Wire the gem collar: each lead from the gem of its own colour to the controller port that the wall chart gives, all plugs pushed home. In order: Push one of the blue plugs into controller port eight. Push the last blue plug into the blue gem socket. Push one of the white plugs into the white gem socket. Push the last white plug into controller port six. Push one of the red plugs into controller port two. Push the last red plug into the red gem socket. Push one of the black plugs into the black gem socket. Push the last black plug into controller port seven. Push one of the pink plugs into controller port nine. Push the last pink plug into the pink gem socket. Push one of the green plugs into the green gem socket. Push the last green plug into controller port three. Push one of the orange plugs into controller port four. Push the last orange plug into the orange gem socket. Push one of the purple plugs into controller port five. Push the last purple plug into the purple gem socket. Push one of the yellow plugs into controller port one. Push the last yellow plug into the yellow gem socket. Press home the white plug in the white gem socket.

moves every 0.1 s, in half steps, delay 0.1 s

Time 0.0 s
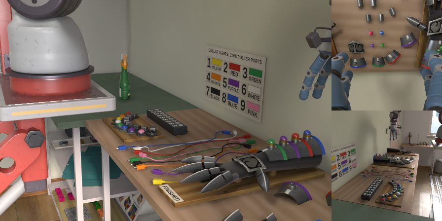C515 R586546448500600500459500591126t518426647i518574647m482574647r482426647e518417452

hold
R498494499
R494480498e488486495
R491464495e481474492
R491450495e477470490
R500458500e481476492
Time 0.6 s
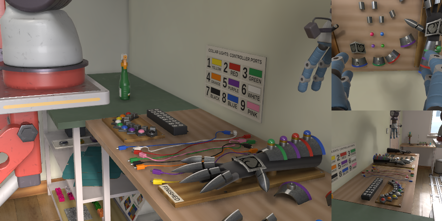C515 R584539447500600500459500591126t518426647i518574647m482574647r482426647e514413450

R503460503e482482493
R505462504e485486493
R510478506e494498495
hold
R506502502
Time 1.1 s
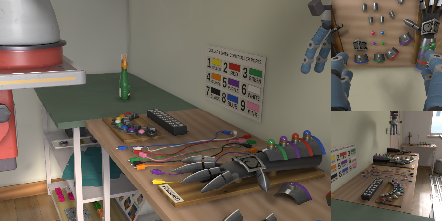C515 R586532448499600500459499591126t518426647i518574647m482574647r482426647e511411449

R502502501
hold
hold
B500503500
B500512500
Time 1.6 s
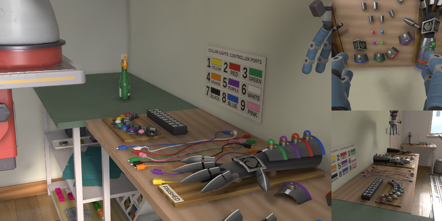C515 R586532448499600500459499591126t518426647i518574647m482574647r482426647e511411449

B500525500
B500537500
B500547499
B500555499
B500562499
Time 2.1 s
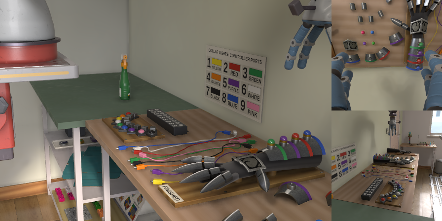C515 R578532466499600500459499591126t518426647i518574647m482574647r482426647e503411467

B500566500
B500568500
B500567500
B500563499
B500557499
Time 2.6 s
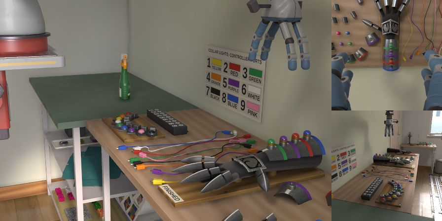C515 R563532497500600500459500591126t518426647i518574647m482574647r482426647e489411499

B500550499
B500540500
B500529500
B500517500
hold
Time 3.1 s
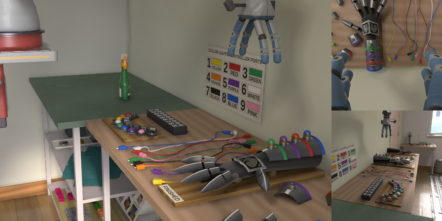C515 R555532515500600500459500591126t518426647i518574647m482574647r482426647e481411516

hold
hold
hold
hold
R497488513501502498500t500503500i500498500m500498500r500502500
R492482528502508494500t500506500i500494500m500494500r500506500
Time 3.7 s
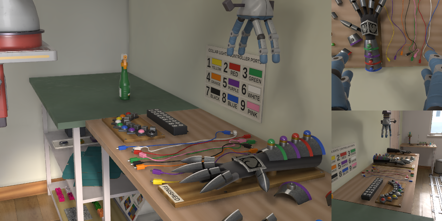C515 R555532515500600500459499591126t518426647i518574647m482574647r482426647e480410517

R487500549507526492500t500509500i500491500m500491500r500509500
R485528561512546492500t500510500i500490500m500490500r500510500
R485542564515558492500t500509500i500490500m500490500r500510500
R485540558515562492500t500507500i500490500m500490500r500510500
R489538553516564493500t500505500i500489500m500489500r500511500
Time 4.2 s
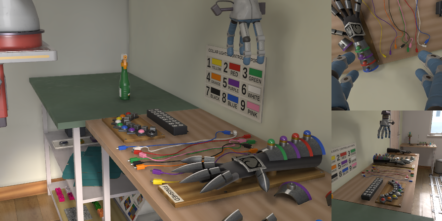C515 R552536529508599507493493600103t518441647i518559647m482559647r482441647e478408522

R490538552516562493500t500505500i500489500m500489500r500511500
R491536548515562495500t500506500i500489500m500489500r500511500
R492534546515562495500t500507500i500489500m500489500r500511500
R495532543516562493500t500508500i500489500m500489500r500511500
R496532544516562493500t500508500i500489500m500489500r500511500
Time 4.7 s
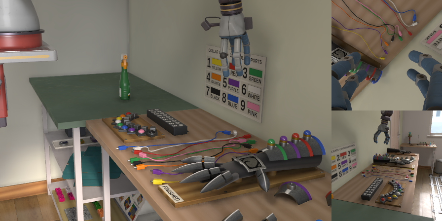C515 R550545542519597513547479586076t518450647i518542647m482542647r482458647e480410528

R498530543516562493500t500509500i500489500m500489500r500511500
R498530543516562493500t500509500i500489500m500489500r500511500
R497530540516562493500t500509500i500488500m500488500r500512500
R499530538516562493500t500509500i500488500m500488500r500512500
R500528537518562492500t500510500
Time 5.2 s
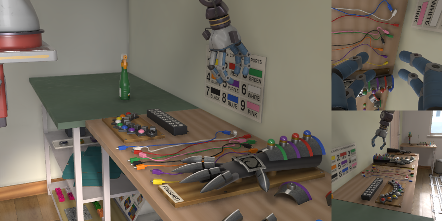C515 R550554552533594511583466543045t518464647i518526647m482526647r482474647e481414536

R500528537519562490500t500511499i500494499m500494499r500506499
R500528537518562489500t500511499i500495499m500495499r500505499
R501526535519560487500t500511500
R500528534520560486500t500506498i500489496m500489496r500511496
R500528534521558484500t500499500i500499500m500499500r500501500
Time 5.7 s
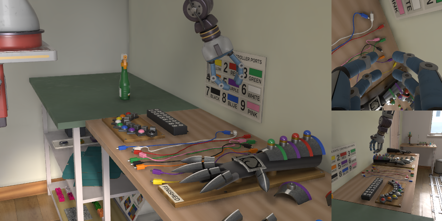C515 R550561561546589504588454487019t518481646i518516646m482516646r482484646e483420547

R497530534523558483500t500501500i500502501m500502501r500498501
R498530533523558483500t500505499i500495499m500495499r500505499
R497530531523558480500t500515495i500481492m500481492r500519492
R497530531524556478500t500500501i500503501m500503501r500497501
R495532533525554474500
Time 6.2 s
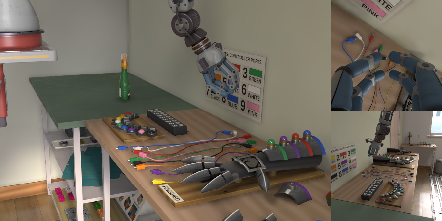C515 R550568569560580492559450436000t518490643i518504642m482506643r482494643e483430561

R493534533526554472500t500494503
R491534535528552471500
R490536533529548469500
R487538536529546467500
R486540538530546465500
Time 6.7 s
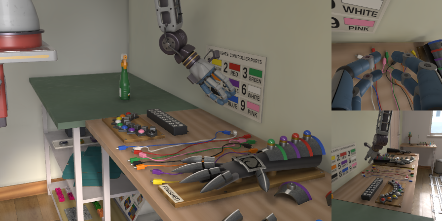C515 R549577577572566479509460409017t518484647i518516647m482516647r482484647e481446577

R485544539533542462500
R485548539534538460500
R487548536530532462500
R492546530524526468500
R501540517518518479500
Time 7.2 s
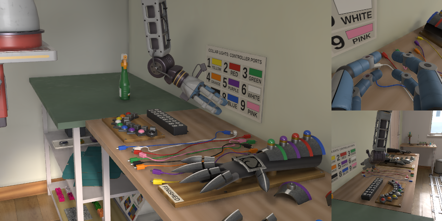C515 R546588587582547467468491406017t518484647i518516647m482516647r482484647e475469591

R508532507510510488500
R507516501505504494500
hold
R500500500
hold
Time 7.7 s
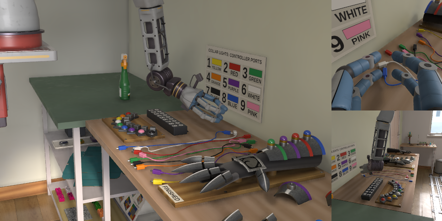C515 R546593588584542465461500408017t518484647i518516647m482516647r482484647e475475592

hold
hold
R503508500t500501500i500499500m500499500r500501500
R506520502t500505498i500494498m500494498r500506498
R509532502500498500500t500502500i500499500m500499500r500501500
R509536502t500502499i500497499m500497499r500503499
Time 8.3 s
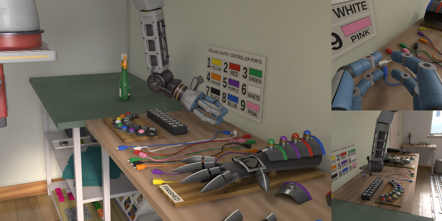C515 R547597588584542465461500408010t518487646i518513646m482513646r482487646e475479592

R510536501500498500500t500505498i500492497m500492497r500508497
R510532501500498500500t500499501i500501501m500501501r500499501
R506524500
R503516500
R501508498t500499500
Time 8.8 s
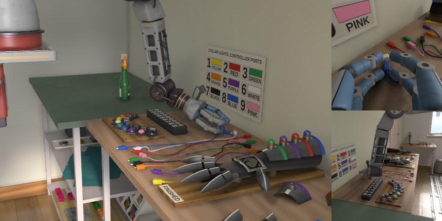C515 R549604589584542466462500407011t518486647i518513646m482513646r482487646e476486591

hold
hold
Rt500493500i500507500m500484493r500516493
hold
hold
Rm500489495
